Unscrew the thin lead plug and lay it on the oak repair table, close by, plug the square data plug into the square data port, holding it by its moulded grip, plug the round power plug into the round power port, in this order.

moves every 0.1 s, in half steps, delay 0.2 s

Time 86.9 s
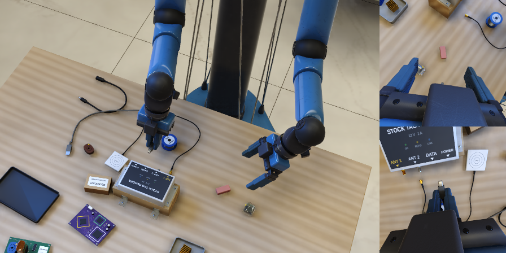C555 R499850477493599485408500539011e509806564 L565842454442582497495501600094e611803534

R490524481
R493510487
R496502491
R498500492
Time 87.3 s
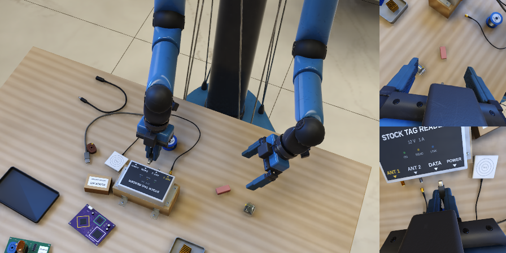C555 R498857473494599485408500539011e508805561 L565842453443582497495501600094e611803534

hold
hold
hold
R499498497
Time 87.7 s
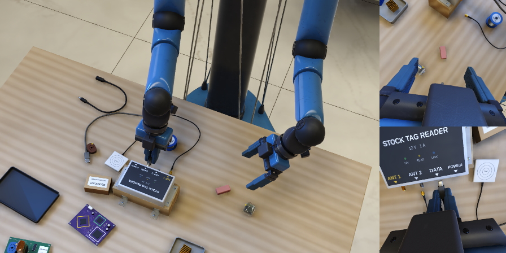C555 R497857471494599484408500539011e508804560 L565842454443582497495501600094e611803534

R498498492
R498500492
R498500492
R495500493
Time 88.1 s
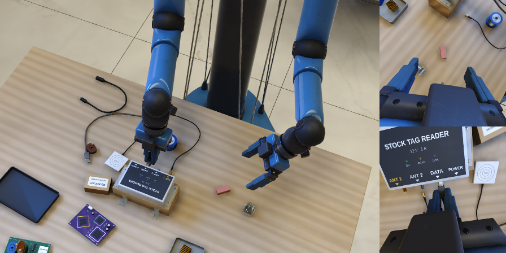C555 R497857470494599484408500538011e508804559 L565842454442582497495501600094e611803534

R496500491
R495500493
hold
hold
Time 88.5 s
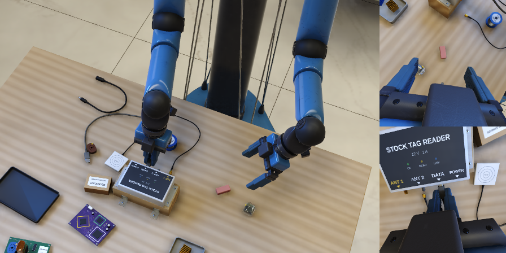C555 R497857469494599485408500538011e508804557 L565842454442582497495501600094e611803534

R493500487
R491500483
R490500481
R489500478
hold
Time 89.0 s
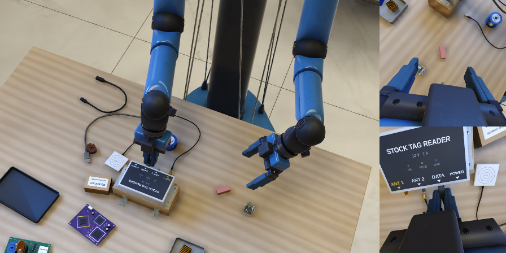C555 R497856469494599486408500538011e507803556 L565842454442582497495501600094e611803534

R493500484
hold
hold
R495500493
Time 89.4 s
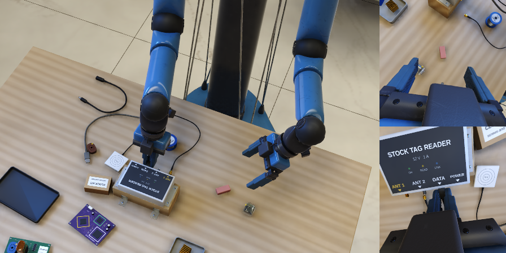C555 R496857468494599486408500538011e507803555 L565842454442582497495501600094e611803534

R499500502
R500500504
hold
hold
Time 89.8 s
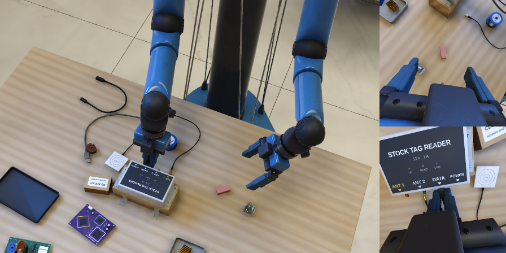C555 R496857468494599484408500538011e507803557 L565842453443582497495500600094e611803534

hold
R499500502
R498500499500500500510
R498500499500500500509
hold
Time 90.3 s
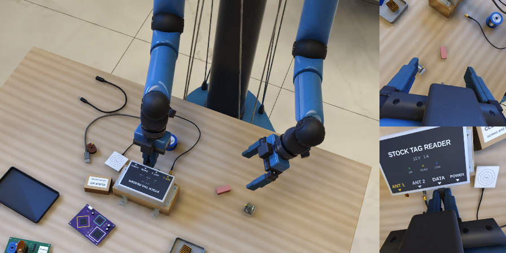C555 R496857468494599484408500538011e507803557 L565842453442582497495501600094e611803534

hold
hold
hold
R501494503
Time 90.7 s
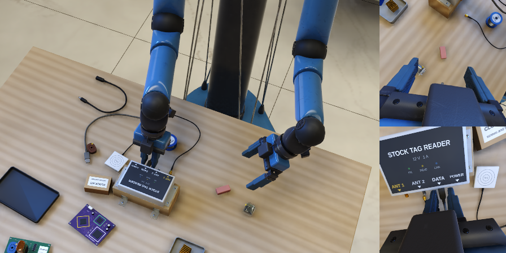C555 R496857468494599484408500538020e507803557 L565842454443582497495501600094e611803534

R504468509
R505442516500502500500
R500436532500510500500
R494444547501516498503
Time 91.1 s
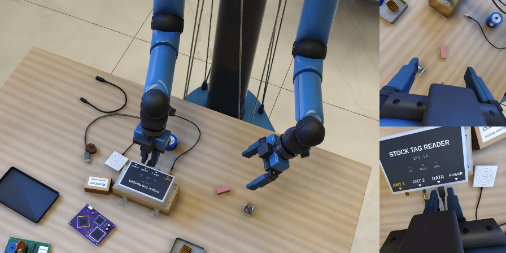C555 R496852469494598484408500539020e508804558 L565842453442582497495501600094e611803534

R485464544502522497500
R475484537502526497500
R469496535502530497500
R464500537503534495500
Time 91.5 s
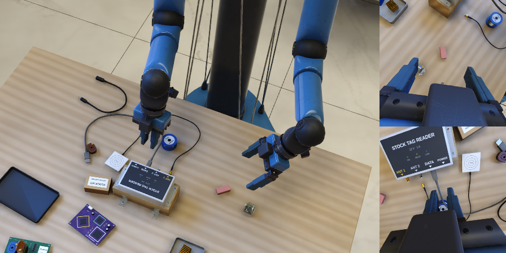C555 R494842478493599485414502551022e507805563 L565842454442582497495501600094e611803534

R459500537503536495500
R456500535502536497500
R454500534502536497500
R450502532502536497503
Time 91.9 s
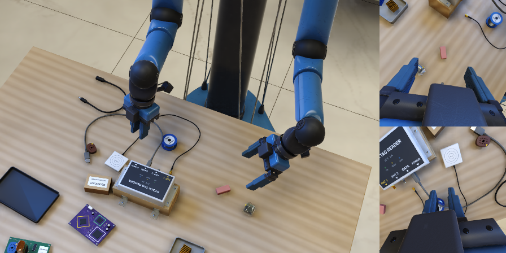C555 R486841486493599488430504572023e506807568 L565842453442582497495501600094e611803534

R447502530502536497500
R445504529502536497504
R447504530502536497500
R450504532501536498500
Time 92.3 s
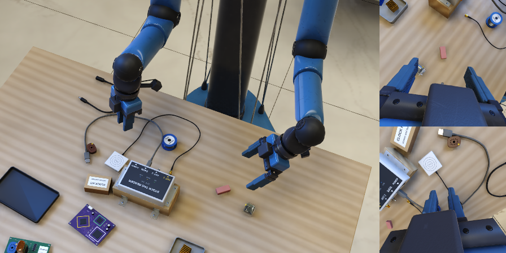C555 R474842493494599491453505588025e504807570 L565842454442582497495501600094e611803534

R454506534501536498500
R457506536502536497500
R463508539502536497500
R466508541501536498503
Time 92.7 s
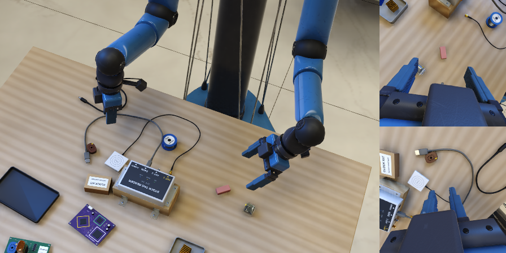C555 R464843500494600494480505598027e502807572 L565842454442582497495501600094e611803534

R468508542501536498500
R470508543502536497500
R471510544502536497500
R473512545502536497500
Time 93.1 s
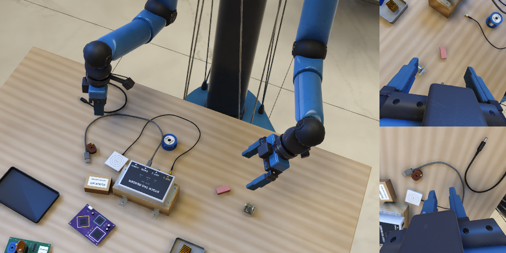C555 R456845509496600496508504600029e502808576 L565842454442582497495501600094e611803534

R476512544502536497500
R477512545501536498500
R479512546501536498500
R480514544502534497503
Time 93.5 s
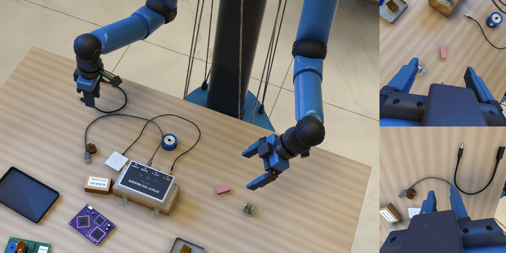C555 R450848519498600498535502594030e503808579 L565842454442582497495501600094e611803534

R479516541502530497500
R479520538503524499500
R477524533502514501500
R478526527
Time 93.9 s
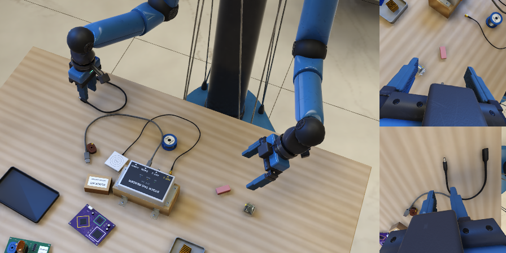C555 R446851529500600500557500582030e504808582 L565842454442582497495501600094e611803534

R487518516500502500500
hold
hold
hold
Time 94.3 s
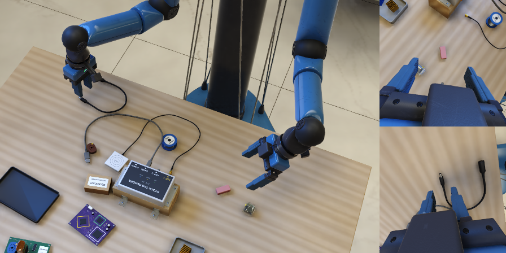C555 R442856534500600500561500579033e504808583 L565842454443582497495501600094e611803534

hold
hold
R504530497500496500494
R506560494500494500493
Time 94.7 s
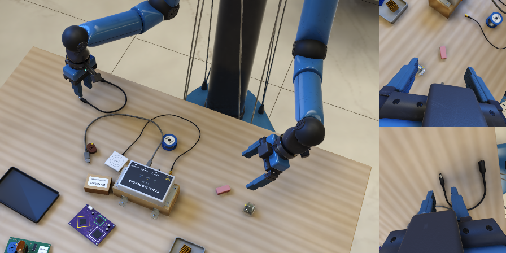C555 R442856533500600500561500579033e504808583 L565842454442582497495501600094e611803534

R505560496500496500500
R503544499500498500500
R502532501
R500520500
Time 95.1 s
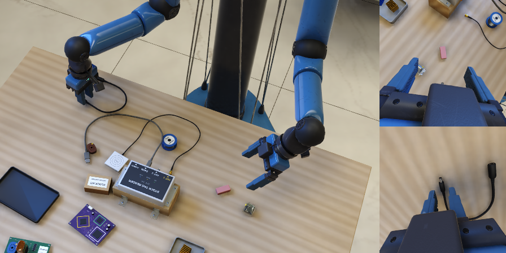C555 R443868533500600500559500581026e505809583 L565842454443582497495501600094e611803534

R500510500
hold
hold
R500498500500500500474
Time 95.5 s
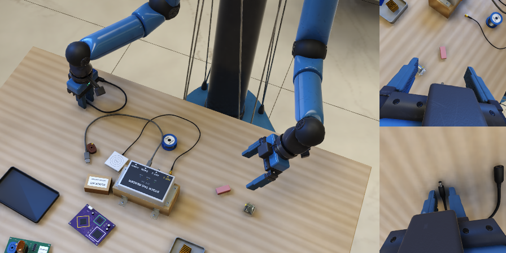C555 R443871533500600500558500581026e505808583 L565842454442582497495501600094e611803534

hold
hold
R500500500
hold
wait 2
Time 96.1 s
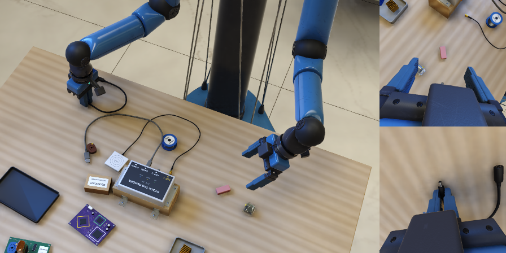C555 R443871532500600500558500581009e505808583 L565842454442582497495501600094e611803534

hold
R500480500
R500458500497500501500
R496438503493500508500
R495422504490500513500
